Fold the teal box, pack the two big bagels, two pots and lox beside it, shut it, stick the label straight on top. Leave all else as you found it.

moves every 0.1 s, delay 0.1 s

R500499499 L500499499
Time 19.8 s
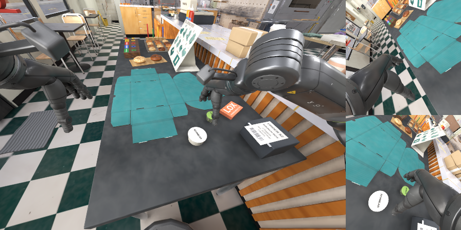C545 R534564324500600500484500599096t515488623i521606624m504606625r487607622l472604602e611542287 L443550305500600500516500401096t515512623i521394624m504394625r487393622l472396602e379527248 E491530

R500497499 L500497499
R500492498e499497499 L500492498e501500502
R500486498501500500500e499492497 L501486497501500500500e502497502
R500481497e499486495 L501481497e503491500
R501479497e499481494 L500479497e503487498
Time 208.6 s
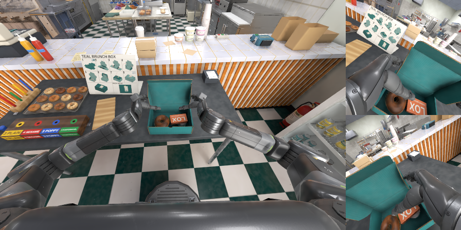C551 R520608361433550555563500577096t515487623i521599626m504606625r488607622l472603603e607596283 L472608361566549557566500425096t515512623i521395624m504394626r488393622l472396602e392599273 E499551

R534499487t500511501i500502499m500488500r500488500l500490505 L467499487t500484501i500504501m500511500r500511499l500508504
R543499484t500511500i500503499m500488500r500488500l500491504e538477470 L458499483500500501500t500493500i500501500m500511500r500510499e465475471
R542497486497501500500t500501500i500504499m500501500r500497500l501500500 L459495487499500500500t500497500m500510500r500509500l500505502e466469475
R534492499486507502500t500509501i500498500m500498500r500499500l500502499 L465481509494499497500t500499500m500505500l500506502
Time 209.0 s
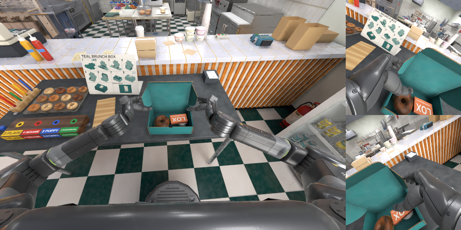C551 R533608357433550555563500577080t515500624i521598627m504592625r488593622l472593608e620588273 L460608356565550557566500425079t515497624i521398625m504407626r488406621l472404606e380591263 E499551

R525487511474513503500t500511501i500494500m500498500r500498500l500499500 L472468531488498494500t500493500i500504501m500499500r500501500l500502501
R519485519468516503500t500502500i500502499m500497500r500497500 L477462542483497493500t501479499i499511502m500502499
R515486522468513502500t500499499i500500499m500496500r500496500l500497501 L481468538480496493500t499500500i500506500m500502500r500501500l500501501
R511488530472506500500i500495499 L489476527474494493500t499506500i500508499m500502500
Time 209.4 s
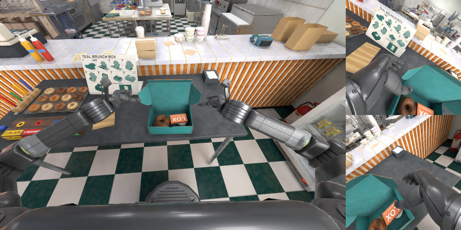C551 R544604361440565546575527561074t515506625i521598626m504592625r488591622l472592608e617581283 L449596367568554550567482428062t516485624i521405627m504410625r488409621l472407608e378579272 E499551

R507489536476498501500t500508500i500496501r500499500 L496487516468492493500t499511500i500505499
R503488536476497507500t501527497i500488501m500492499e476483534 L501492510465491493500
R501485530475501513500t500499500i500498499m500499500 L502495510464491491500
R500481523473506517500i500501499m500501500 L501495512464493488500
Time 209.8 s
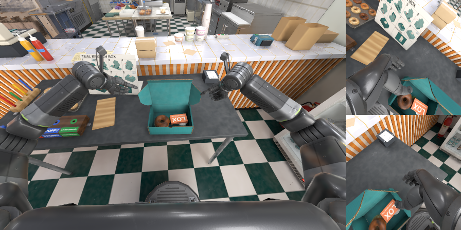C551 R546600374436574521573550546052t516520624i521588627m504585625r488590622l472592608e608574297 L446592373569565532571448452069t515495625i521411626m504411625r488411622l472409609e387573288 E499551

R499480518471508519500i500502499 L501496515465494485500
R498479515472509519500m500502500 L501495516468496484500
R497480512473509517500 L501495515470496485500
R498486507481506512500 L501496510479497489500
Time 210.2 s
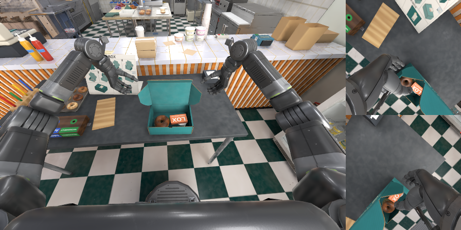C551 R545592380420559502559580513068t515505624i521589625m504588625r488590622l472592608e595568307 L447590379581558507559420489069t515495624i521411626m504411625r488411622l472409609e402566302 E499551

R499493502
R501498499499501501500
hold
hold
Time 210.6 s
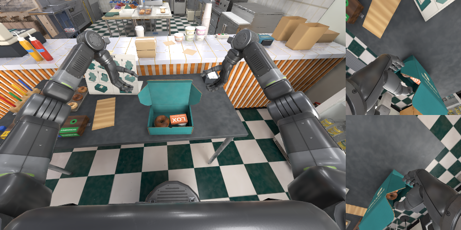C551 R544589381415553498553585501069t515505624i521589625m504589625r488590622l472592608e593566309 L448589380585553501553415501069t515495624i521411626m504411625r488411622l472409609e405565304 E499551

L500499500500500500500
R499500500
R487500497 L512500497
R471501493 L529502493
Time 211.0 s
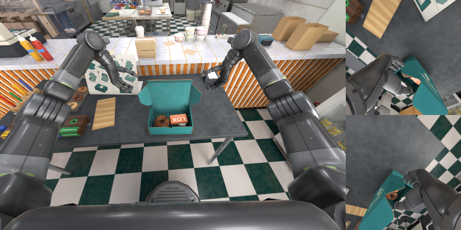C551 R544590382415553498553585501069t515505624i521589625m504589625r488590622l472592608e592566309 L448589380585553501553415501069t515495624i521411626m504411625r488411622l472409609e406565305 E499551

R461503491 L540503491e510507504
R461503491 L540503492e511504505
R465504490501500500500 L536504491501500500500
R468506488502500500500 L533505490503500500500
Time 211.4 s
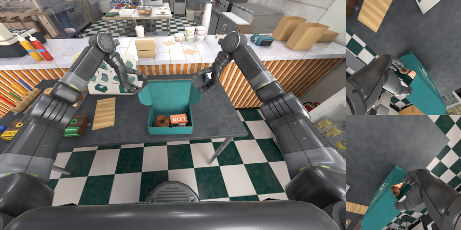C551 R529590379415553499553585501068t515505624i521590625m504587625r488590622l472592608e587569311 L463591378585553502553415501068t515495625i521411626m504413625r488411622l472409609e409567306 E499551

R477511481507500500500e508516492 L525511483507500500500
R485515473512500501500t499500500i500498500m501504501 L516514474512500500500m501495501
R494518466516500501500m501505501 L507518467516500500500m501493501
R498519464517499501500i501499500m501508501 L503519464517500499500m501491501
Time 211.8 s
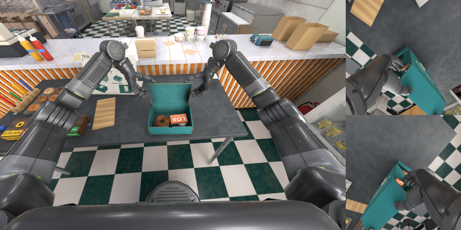C551 R521594371415553505553584511067t515504624i521589625m504583624r488590622l472592608e594577305 L471594370584553508554416491066t515495624i521411625m504417624r488411622l472409609e402575300 E499551

R500521466518499500500i501499500m500509501 L501521466518500499500m500495500
R500524468518499501500 L501522468518500500500i501501500m500501500
R500525469518500501500m499499500 L501524469518501500500t500497500m500501500r500503500l500503501
R500526471518500501500m500497500 L501526471518501500500t500492500i500503500m500502500r500505500l500504501
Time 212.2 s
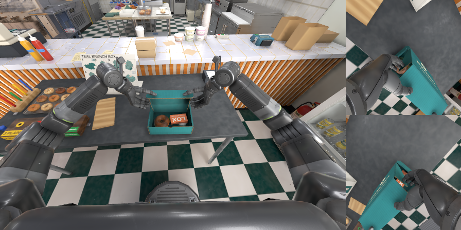C551 R521602360415551516553580529071t515504624i521589625m504592625r488590622l472592608e603585295 L472602359584550520554420473071t515496624i521411625m504409625r488411622l472409609e393583289 E499551

R500528473518500500500t500502500 L501528473518500500500i500504500
R500530475519499500500 L501530475519500500500t500492500i499505500m500502500r500503500l500503500
R500531478519499501500t500501500i499499501 L501532477519500500500m500502500r500503500l500502500
R500532480519500501500 L501533480519500500500t500496500m500502500l500503500
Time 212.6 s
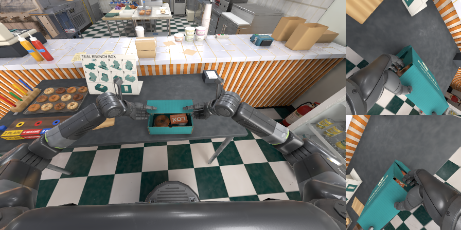C551 R522614349415543530553568551069t515505624i522589625m504589625r488590622l472592608e613595277 L472614348584543533554432451065t515492624i521412625m504412625r488416622l473414610e385592270 E499551

R499524485514500501500e506513472 L501524486514500500500t500498500i500504500m500502500r500502500e495512472
L500512493i500503500m500501500
Ri500497500 Lt499500500
hold
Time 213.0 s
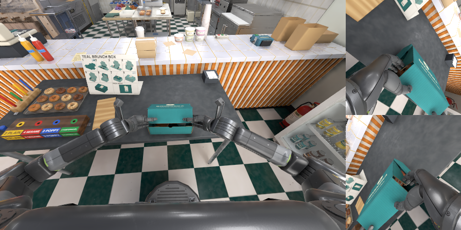C551 R522622345414537536552560561069t515505624i521590626m504589625r488590622l472592608e614598270 L472621344584537540554440441062t516491624i521413625m504413625r488418622l473417610e383596264 E499551

Lt498500500
R504496499500501497500t500504500i500501500m500496500r500496500l500493501 Li500501500
R519485497499504489500t500505500i500502500m500495500r500495500
R528472496499503480500t500505500m500495500r500495500 Lm500499500
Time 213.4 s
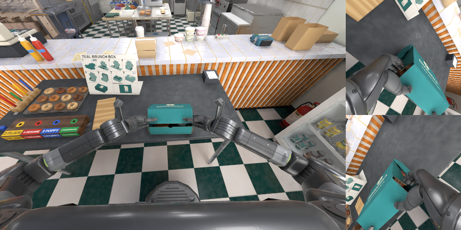C551 R523621344416540537554558560067t515507624i521590626m504587625r488588622l473587609e615597270 L472622344584537540554440441063t516492624i521414625m504413625r488418622l473417610e383596263 E499551

R518464497503494474500t500505500i500497500m500499500l500500501 Lt499499500
R500462499508484471500t500508500i500494500m500499500r500498500l500501500
R486465501510477470500t500499500i500501500r500499500
R481470502510475470500t500499500i500498500m500498500r500499500l500499500e484479539
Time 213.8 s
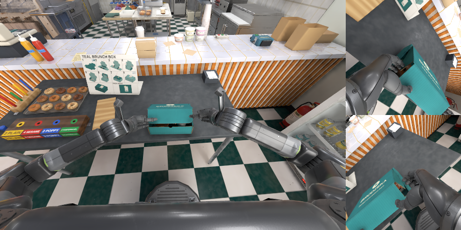C551 R528608343431564532563533570056t515514624i521587626m504584625r488584622l473585610e614589282 L472622344584537540555440441064t516492624i521414625m504413625r488418622l473417610e383596264 E499551

R479481502508475468500t500497500i500497500e479480540
R477491503507476467500i500497500e474482539
R475499504506476468500i500496500 Lt499499500
R469502505504477469500t501512499i500496500m500497499
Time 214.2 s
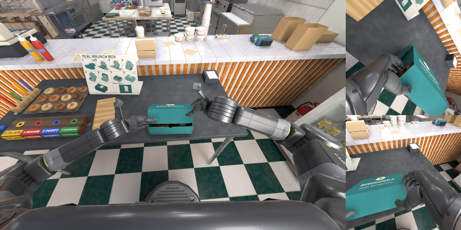C551 R520603344456587521542499591057t515512624i521585626m504583625r488583622l473585610e604581297 L472622344584537540554440441064t516492624i521414625m504413625r488418622l473417610e384596263 E499551

R458503507501478471500t500499500i500501500m500499500l500501500
R446502509498480474500t500498500i500499500l500500499e438483541 L495497499499500502500
R441504510495482479500m500501500e434484534 L477490496497496509500
R446509510494486483500e439487525 L462484495494497516500
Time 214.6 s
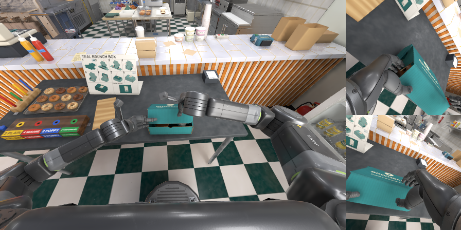C551 R503605347488598513511489599055t515513624i521583626m504582625r488583622l473585609e581575312 L470621343583540540556440442065t515493624i521414625m504413625r488418622l473417610e382593263 E499551

R465518506495491490500e461497511 L460485497493508520500t500501500i500499500r500496500l500499500
R483523503498495495500 L465490501492520521500t500503500i500497500m500499500r500493500l500495500
R496515501 L470494504491529521500
R501507500 L475495504493533520500
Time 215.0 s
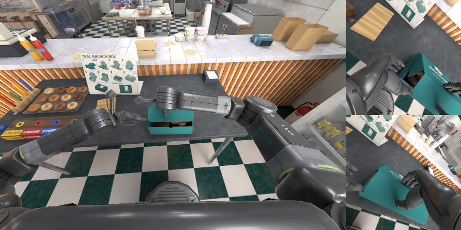C551 R491612349501600507497493600057t515511624i521582626m504582625r488583622l473585609e571575315 L455618342573564523562451439067t515494625i521412625m504412625r488413622l472413610e376579265 E499551

L482496504498534517500l500497499
L489498502505535513500
Rt500502500 L497500501511536509500
Ri501500499 L502500501515537505500
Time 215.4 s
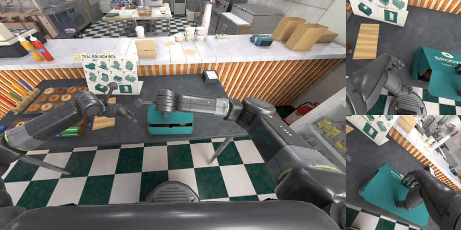C551 R491613349500600507497493600057t515510624i521582626m504582625r488583622l473585609e571576314 L448618343561579491537462415069t515496624i521412625m504412625r488411622l472410609e374574267 E499551

Rt500503500 L505500503517537503500
Rm499500501 L505501506518537502500
L505502509518536502500
Rm499500501 L505505515518534503500
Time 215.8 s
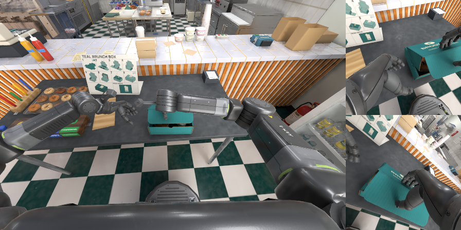C551 R491613349500600507497493600057t515510624i522582625m504583625r488583622l473585609e571576315 L449619344550584481489485402069t515496624i521412625m504412625r488411622l472409609e374575267 E499551

Rt500503500 L504512528518530504500
Ri499500501 L503521542518525504500
Rt501504501m500499500 L502528552518521504500
Rt501504500 L502531556518518504500
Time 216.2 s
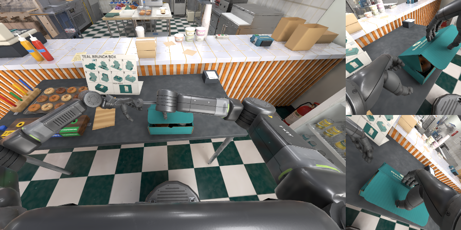C551 R491613349500600507497493600057t515511624i521583625m503583626r488583622l473585609e571576315 L449625358539591485453506412069t515496624i521412625m504412625r488411622l472409609e384583277 E499551

Rm501499499 L502531557517516504500
L503529555516515504500
L508527548515514504500
Rt500502500m500499500 L515526537513511504500
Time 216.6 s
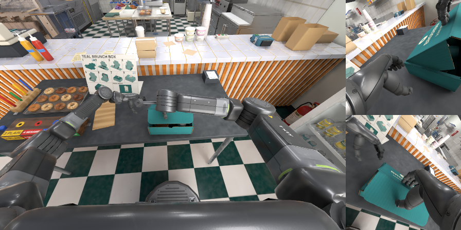C551 R491613349500600507498493600056t515512624i521583626m504583625r488583622l473585609e571576314 L450638380534594497434521428069t515496624i521412625m504412625r488411622l472409609e404590293 E499551

L526522519508507503500
Ri501499499 L533517503504503502500
L531511489e501510495
L524506483
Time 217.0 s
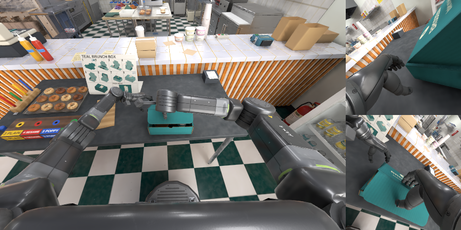C551 R491613349500600507498493600055t515512624i521582625m504582625r488583622l473585609e570576314 L460646387531595503427526436069t515496624i521412625m504412625r488411622l472409609e414592297 E499551

L513502486
Rt499501500i499500501
hold
hold
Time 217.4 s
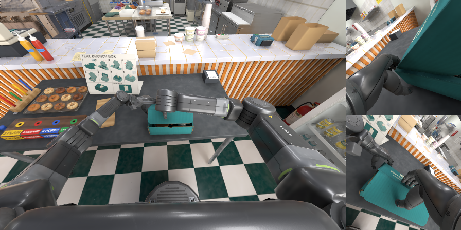C551 R491612349500600507498493600055t515512624i521582625m504582625r488583622l473585609e571576314 L464647383531595504428526436069t515496624i520411625m504412625r488411622l472409609e411593295 E499551

R504506497509500500500
R506512496518500500500 Li501501501
R506514497519500501500t500501500
R504512502515500501500
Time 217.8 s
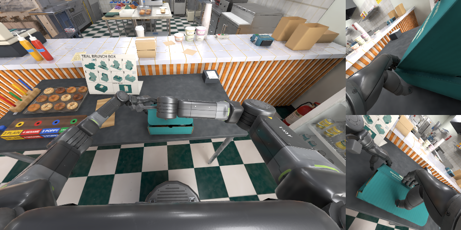C551 R492615348500598521497479598055t516512625i521582626m504582625r488583622l473585609e573579313 L464647383531595503428526436070t515496624i520410625m504412625r488411622l472409609e411593295 E499551

R502512507510500500500t499501500m500501500 Li501502500
R502512510t498501500e500502499
R502512511t498502500
R502512510500500500500
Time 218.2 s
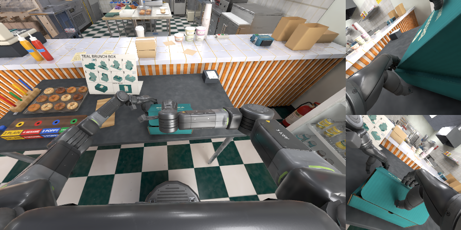C551 R492620351499595532497468595058t516509624i521582626m504583625r488583622l473585609e573581312 L464647384531595503428526436070t515496624i521410625m504412625r488411622l472409609e412593295 E499551

R502515504503500500500t498505500 Li501502500
R502516498507500500500t498506500
R502517493510500500500t498507500 Li502503500
R502516492510500500500
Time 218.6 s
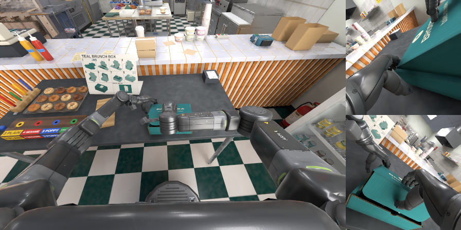C551 R492625352499593536497464593059t516508624i521582626m504583625r488583622l473585609e572584310 L464647384531595503428526436069t515496624i521411625m504412625r488411622l472409609e412593295 E499551

R502511494507500500500t499505500m500499500r500498500l500498501
Rt500508500i500495500m500497500r500494500l500494501
Rt500507500
hold
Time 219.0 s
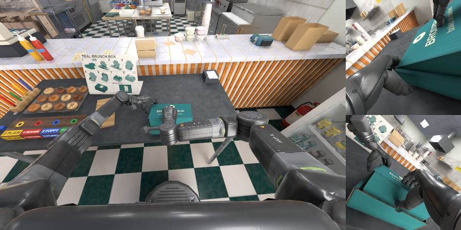C551 R492629351499590543497457590058t516509625i521582626m504583625r488580622l473581610e572587309 L464647384531595503428526436069t515496624i522411625m504412625r488411622l472409609e412593295 E499551

Li500503501
R502500499498500500500t500504500i500498500m500499500r500499500
R500502497494500500500t500501500i500501500m500501500r500501500l500501500
R499504495491500500500t500499500m500501500l500502500e499496502 L501499498
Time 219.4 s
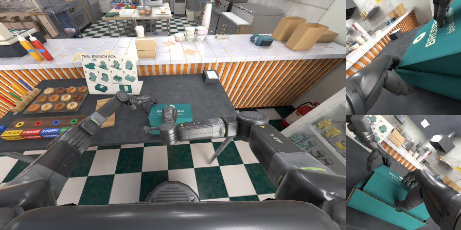C551 R492629350499591540497460591060t516508625i521583626m504583625r488579622l473579610e572587309 L464647384531595503428526436069t515496624i521411626m504412625r488411622l472409609e411593295 E499551

R498505494489500500500t500499500i500502500m500502500r500502500l500503500
R498506494488500500500t500497500i500502500m500502500r500503500l500503500 Li501502500
R499508493489500500500t500496500i500502500m500502500r500504500l500503500
R500511493491500500500t500494500i500507500m500506500r500511500l500511498
